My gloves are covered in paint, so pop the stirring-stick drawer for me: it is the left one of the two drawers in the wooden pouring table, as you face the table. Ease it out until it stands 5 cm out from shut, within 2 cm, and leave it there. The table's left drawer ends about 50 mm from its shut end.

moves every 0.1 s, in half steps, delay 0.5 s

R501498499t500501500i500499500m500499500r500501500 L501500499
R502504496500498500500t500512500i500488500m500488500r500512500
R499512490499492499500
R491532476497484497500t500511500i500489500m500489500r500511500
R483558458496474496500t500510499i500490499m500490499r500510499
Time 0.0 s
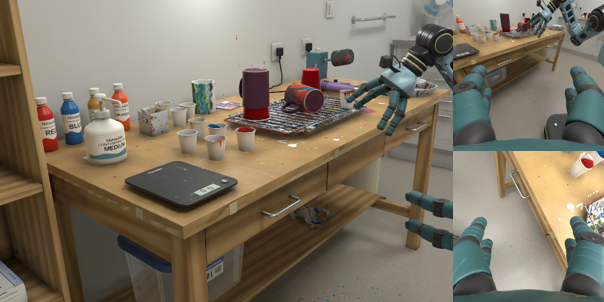C519 R588564507438578503467471590112t519434631i519566631m481566631r481434631e674576513 L577560369502517599600497498112t519566631i519434631m481434631r481566631e638594304

R472582444496468496500t500511500i500490500m500490500r500510500
R465598434500466497500t500511500i500489500m500489500r500511500
R456604429507470502500t500512500i500489500m500489500r500511500
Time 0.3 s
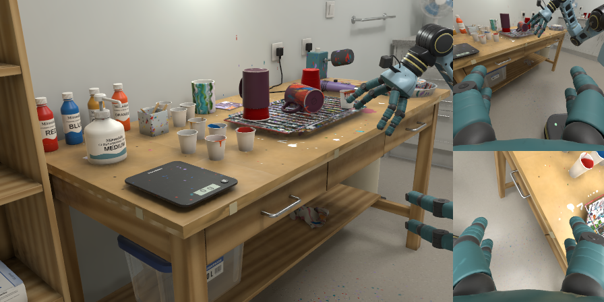C519 R588564507438579502467471590110t519437632i519563632m481563632r481437632e674576513 L576560369502517599600497498112t519566631i519434631m481434631r481566631e638594304

R449608430517476506500t500512500i500489500m500489500r500511500
R441606434525482509500t500505500i500489500m500489500r500511500e497488508
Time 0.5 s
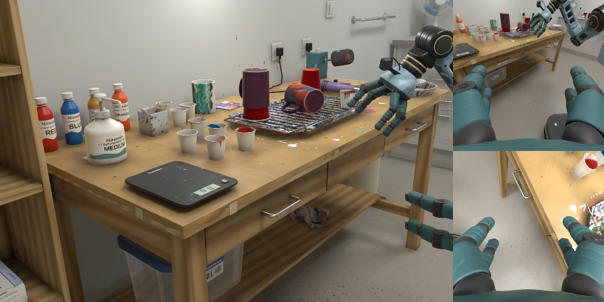C519 R587566506439579500464472589092t519446631i519555632m481555632r481445632e674577513 L576560369502517599600497498112t519566631i519434631m481434631r481566631e638594304

R437600438534488512500t500505500i500496500m500496500r500504500
R435588448538494514500i500495500m500495500r500505500
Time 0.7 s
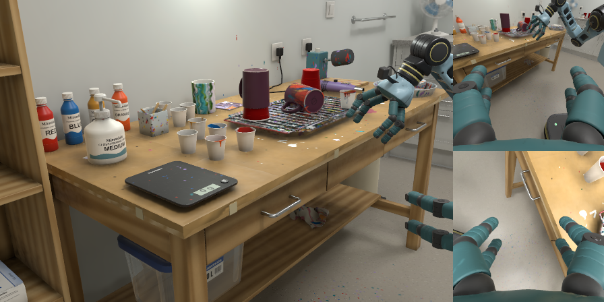C519 R585572502440580494456473586080t519453631i519549631m481549631r481451631e675578512 L576560369502517599600497498112t519566631i519434631m481434631r481566631e638594304

R436578455541500514500t500504499i500495499m500495499r500505499
R439564464543504514500t500510498i500485497m500485497r500515497
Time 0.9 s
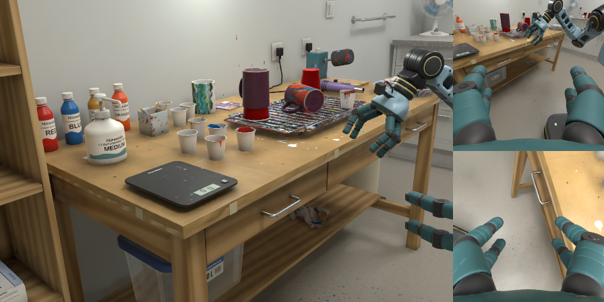C519 R582580496441580490449473582067t519459631i519543631m481543631r481457631e676579511 L576560369502517599600497498112t519566631i519434631m481434631r481566631e638594304

R443552471545506513500t500504499i500495499m500495499r500505499
R445544483545508513500t500498500i500502500m500502500r500498500
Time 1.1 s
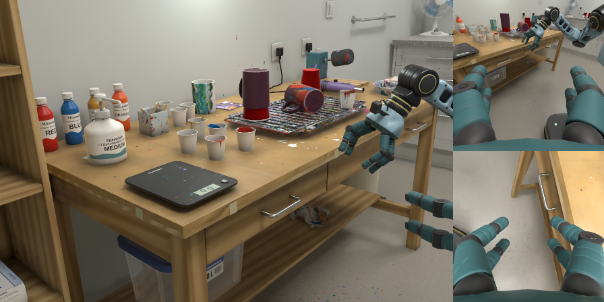C519 R577589491440580492445467577055t519466631i519537631m481537631r481463631e677579511 L576560369502517599600497498112t519566631i519434631m481434631r481566631e638594304

R447536490545508513500t500495501i500506501m500506501r500494501
R448532494546510511500t500496501
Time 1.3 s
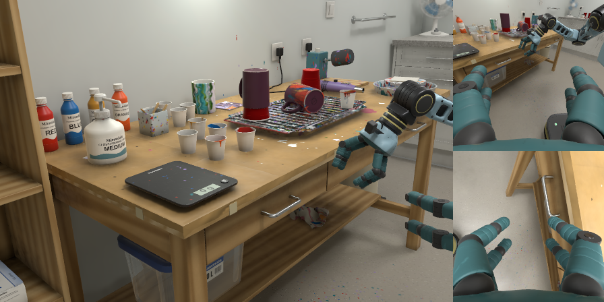C519 R571597487438579498445458572051t519467631i519535631m481535631r481465631e674577513 L576560369502517599600497498112t519566631i519434631m481434631r481566631e638594304

R446528493548512510500
R449522493546512509500
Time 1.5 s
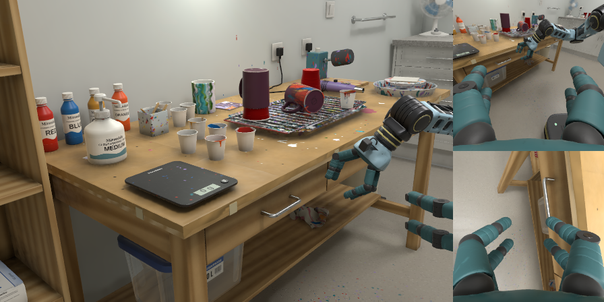C519 R566602484436576508447448567043t519471630i519530631m481530631r481470631e668574516 L576560369502517599600497498112t519566631i519434631m481434631r481566631e638594304

R452516493542510510500
R462510494535508508500
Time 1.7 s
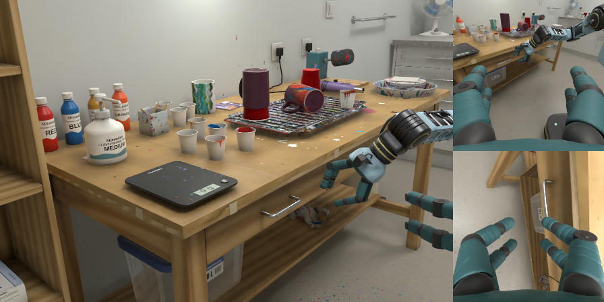C519 R562606482434573518450439561038t519472630i519527630m481527630r481473630e660573517 L576560369502517599600497498112t519566631i519434631m481434631r481566631e638594304

R473506495525506507500 L503498500
R485502498517504503500
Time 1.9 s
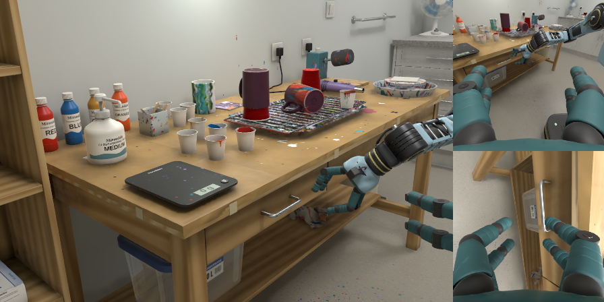C519 R557609483432568529453430555045t519469631i519530631m481530631r481470631e654576515 L576560369502517599600497498112t519566631i519434631m481434631r481566631e638594304

R493500498
hold
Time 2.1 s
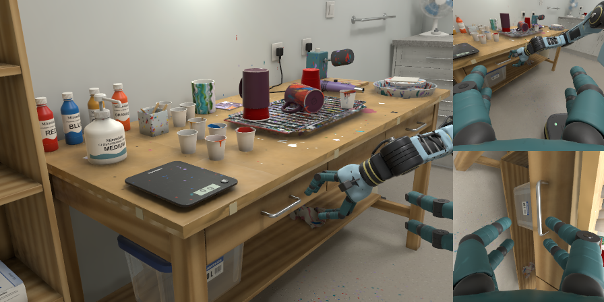C519 R553611483432562540457423547046t519469631i519531631m481531631r481469631e649582510 L576560369502517599600497498112t519566631i519434631m481434631r481566631e638594304

hold
hold
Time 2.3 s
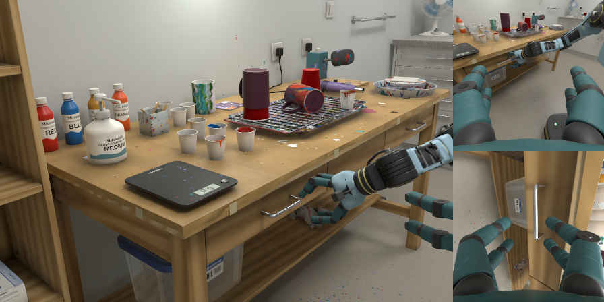C519 R550613482432556547460417539046t519469631i519531631m481531631r481469631e645586506 L576560369502517599600497498112t519566631i519434631m481434631r481566631e638594304

hold
hold
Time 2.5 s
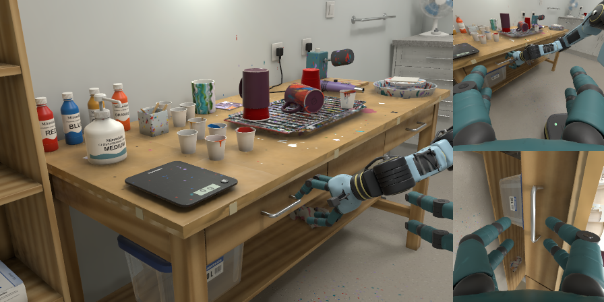C519 R548613482432552552461415535046t519469631i519531631m481531631r481469631e643587504 L576560369502517599600497498112t519566631i519434631m481434631r481566631e638594304

hold
R504498502
